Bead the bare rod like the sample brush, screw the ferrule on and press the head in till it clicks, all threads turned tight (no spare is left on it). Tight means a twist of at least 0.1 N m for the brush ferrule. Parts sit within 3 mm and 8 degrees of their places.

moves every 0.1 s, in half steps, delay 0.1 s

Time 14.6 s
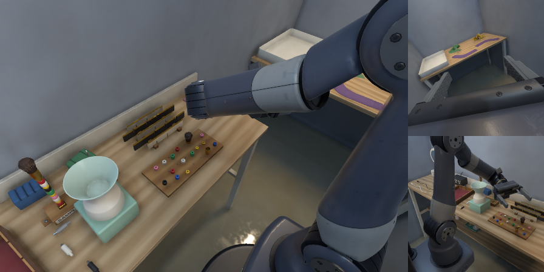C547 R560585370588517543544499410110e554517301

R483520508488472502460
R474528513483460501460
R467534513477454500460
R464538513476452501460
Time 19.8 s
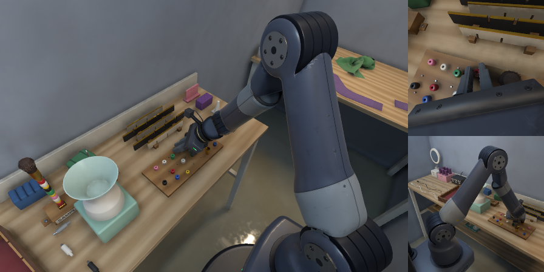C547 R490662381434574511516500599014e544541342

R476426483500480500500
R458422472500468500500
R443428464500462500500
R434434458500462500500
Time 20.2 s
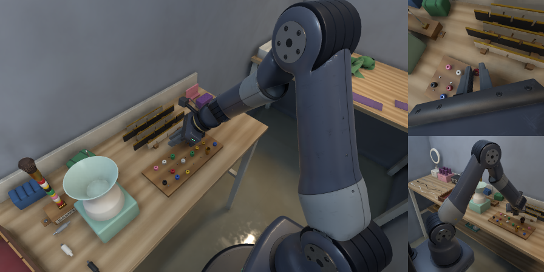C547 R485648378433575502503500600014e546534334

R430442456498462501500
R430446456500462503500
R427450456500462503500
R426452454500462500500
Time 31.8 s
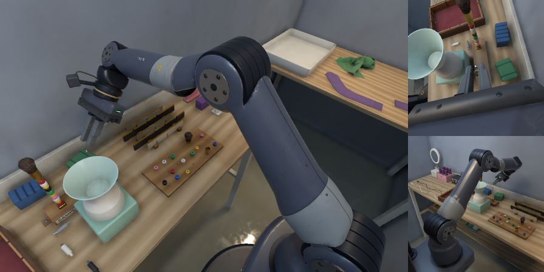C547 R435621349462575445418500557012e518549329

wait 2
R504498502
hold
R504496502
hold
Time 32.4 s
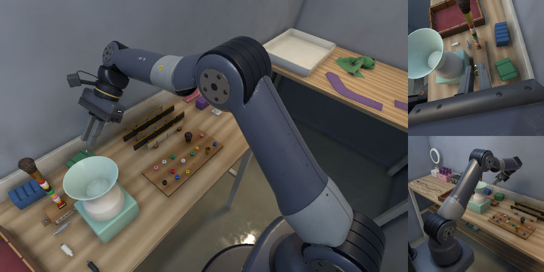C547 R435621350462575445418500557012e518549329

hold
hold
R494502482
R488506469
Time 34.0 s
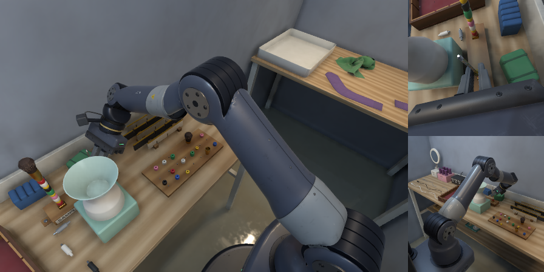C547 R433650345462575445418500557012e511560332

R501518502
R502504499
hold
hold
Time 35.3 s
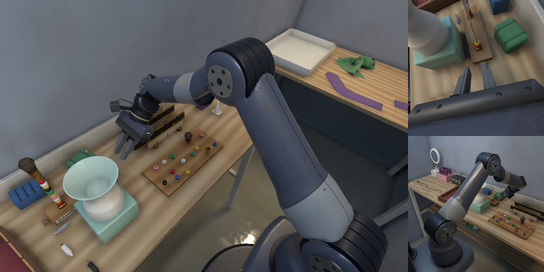C547 R451646359455574451426500568023e523551337

R595512524502522499500
R595512524500522500500
R595514524500524500500
R591512522500522500500
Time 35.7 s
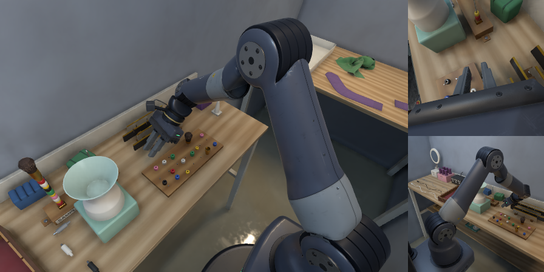C547 R470648364448575459438500579023e536543339

R575508517500518500500
R551506513499514498500
R526502507
hold
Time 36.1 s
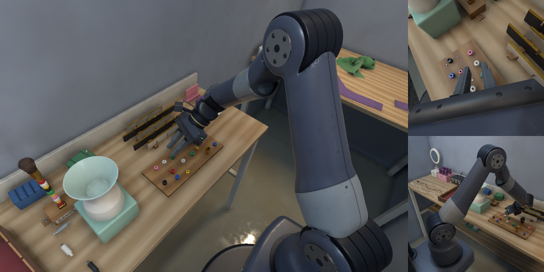C547 R488651369441574468452500588023e545540340

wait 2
R502500499
hold
R502500499
R500500497
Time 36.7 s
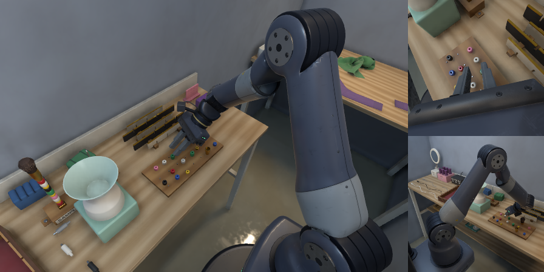C547 R489651369442575468453500588023e546540340

hold
hold
hold
R487508493
R473518486
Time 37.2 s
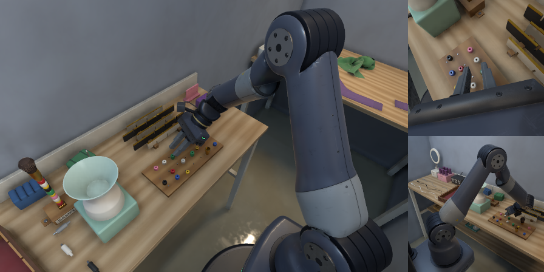C547 R489651369442575468453500588023e545540340

R464528480501500502500
R463532479
R475532484
R489528493
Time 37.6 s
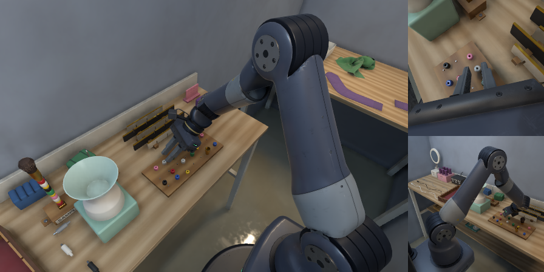C547 R482657365441574468452500588023e540543341

R499520498
R500512500500500500487
R502506499
R502504499
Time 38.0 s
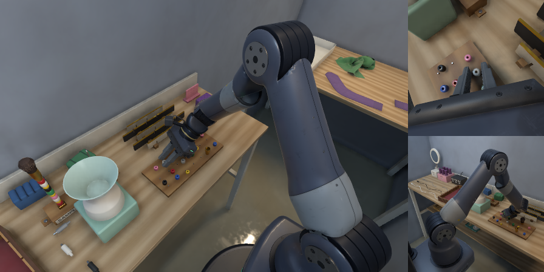C547 R480662365441574468453500588020e538546343

hold
hold
R502502499500502500494
hold
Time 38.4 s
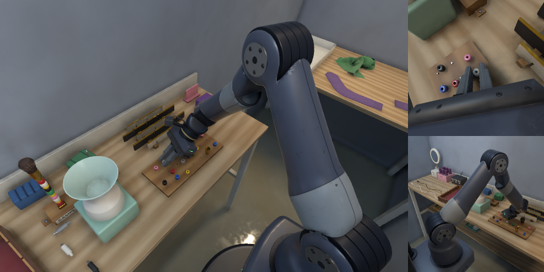C547 R480662365441574468453500588015e537547343

hold
R502476499502498499500
R498450497502496499500
R481426489500490500500
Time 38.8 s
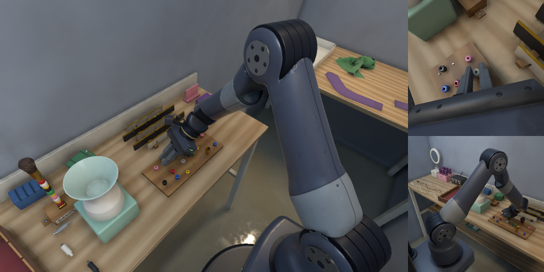C547 R480659365441575469452499588014e538545342

R461418483498482501500
R444420478500478500500
R436428477500476500500
R428432473500476500500
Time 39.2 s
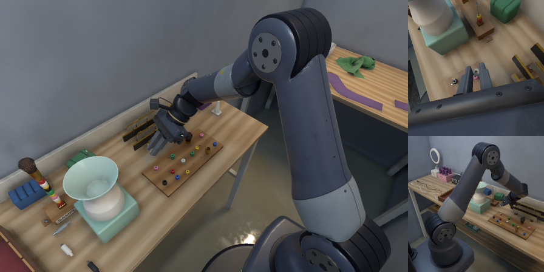C547 R471642361446575461441500581014e538539335

R425438473498478501500
R422442473498478501500
R422446473498478501500
R418452471500478500500
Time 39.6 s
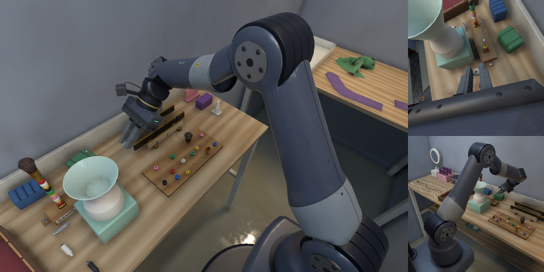C547 R456630357453575453429500571014e530540330

R421460471501480502500
R435470475500484503500
R454482483498488501500
R475492491
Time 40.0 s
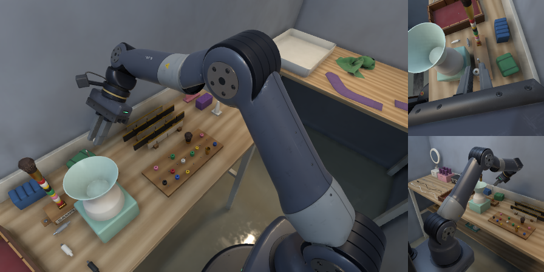C547 R439622351461575447419500559014e521546329

R495496497501498502500
hold
R503498500
hold
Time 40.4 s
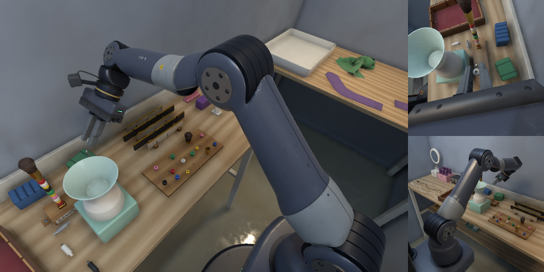C547 R435621350462575446418499557014e518549329

hold
R501498502
hold
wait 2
R493500485
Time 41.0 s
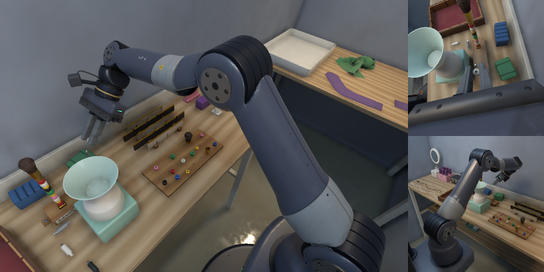C547 R435621350462575446418499557014e518549329

R486502470
R490506475
R496512488
R499514496
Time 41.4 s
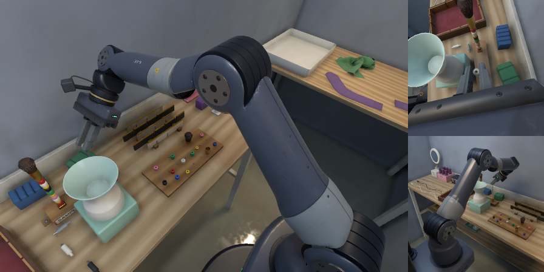C547 R433622346462575446418499557014e517548327

R502516499
R503522500
R503536500
R503558500
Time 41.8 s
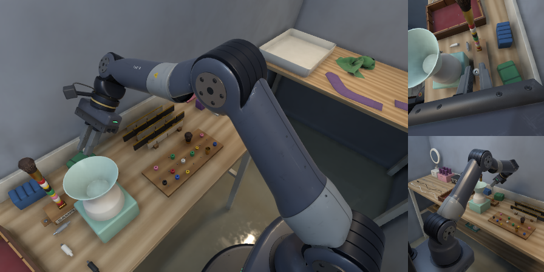C547 R433627346462575446418499557014e516550328

R502576499
R500580500
R502576499500500500500
R503560500
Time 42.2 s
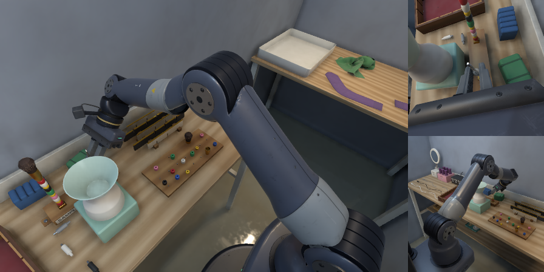C547 R432644345462575445418500557014e513556330

R503540500500500500510
R503518500500500500509
hold
hold
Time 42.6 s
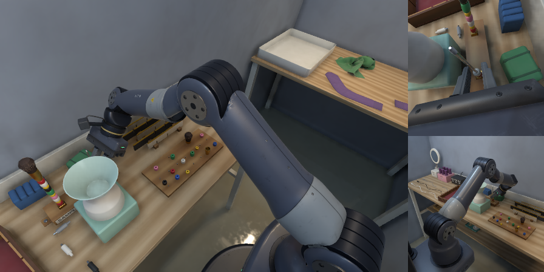C547 R433651345462575445418500557023e510561332

R502498499
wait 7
R515482519
R531466536500504500500
R554462549500520500500
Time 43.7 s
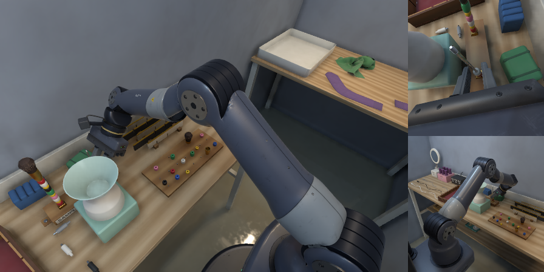C547 R434650347462575445418500557023e511561333

R573470550500538500500
R588484537500548500500
R596504521500554500500
R601516512500556500500
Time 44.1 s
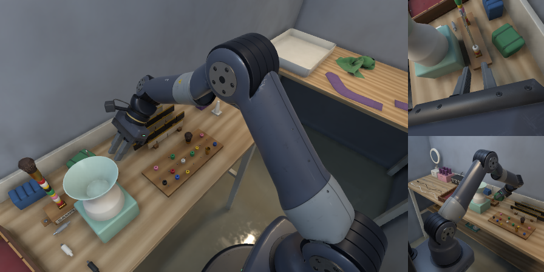C547 R446644356452575454431500572023e524547333

R606520508500556500500
R606522505500556500500
R599522503499552498500
R585518504499544498500
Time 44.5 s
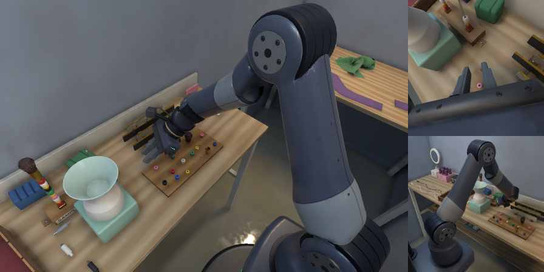C547 R470648359435574481472499596023e538535330

R562512504500532500500
R532506502500516500500
R510502500
hold
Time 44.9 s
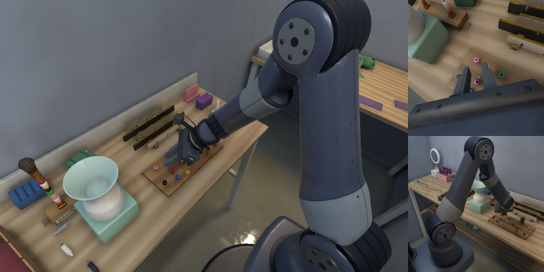C547 R484651359433574497496500600023e544531328

hold
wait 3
R499500498
hold
hold
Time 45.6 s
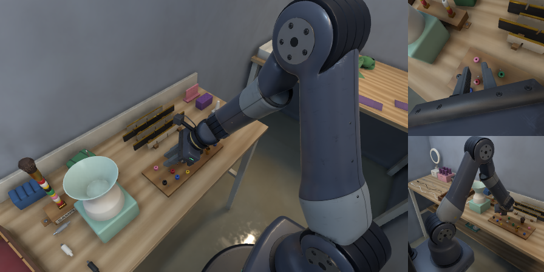C547 R484651359433574497496500600023e544531328

hold
R486508498
R469518499
R458526498
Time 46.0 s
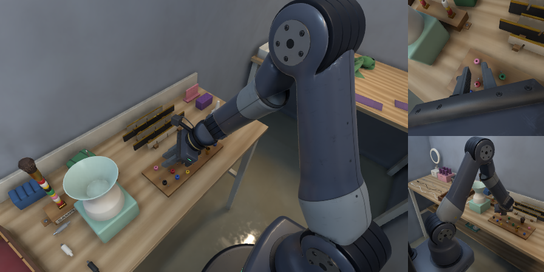C547 R482652359433574497496500600023e543532329

R456532499500502500500
R470532498
R489528499
R498520501500500500500
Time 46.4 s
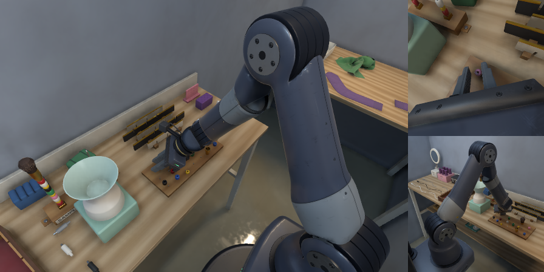C547 R474659359433574497496500600023e535538331

R500512500500500500486
R502506499
hold
R503500500
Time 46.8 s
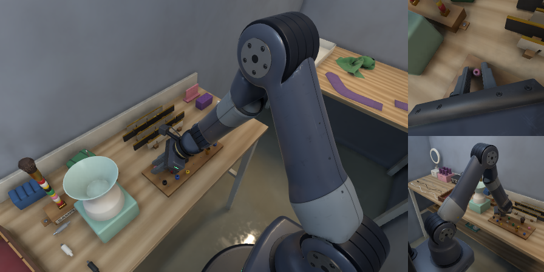C547 R474662359433574497497500600023e533540333

hold
R502500499
hold
R502500499500500500495
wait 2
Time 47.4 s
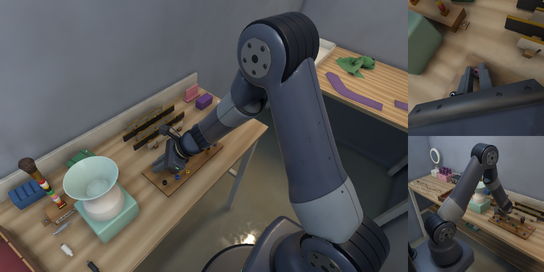C547 R474662359433574498497500600014e533540333

R499472498500496500500
R495440497500490500500
R475416491500474500500
R455410485500456500500
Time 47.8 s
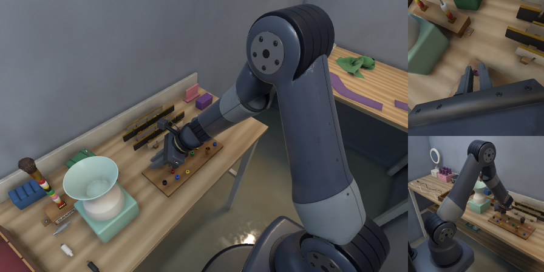C547 R472654358433574493490500600014e536537330

R439414482500448500500
R431420481500446500500
R425426480500448500500
R421430478500448500500
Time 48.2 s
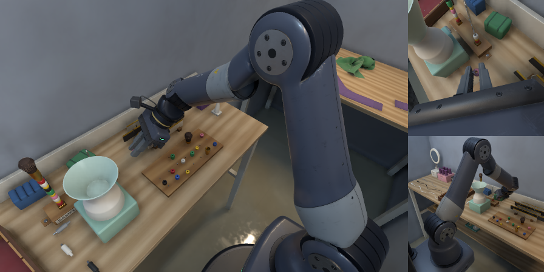C547 R458635355441575469453500588014e536534326

R417438479498448501500
R417446482498450501500
R429460485500460503500
R449474487500472503500
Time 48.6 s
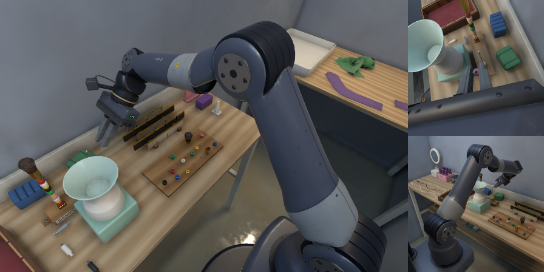C547 R440623351458575449424501565014e524543328

R474486493500484503500
hold
R500498500
R502498499500500500500
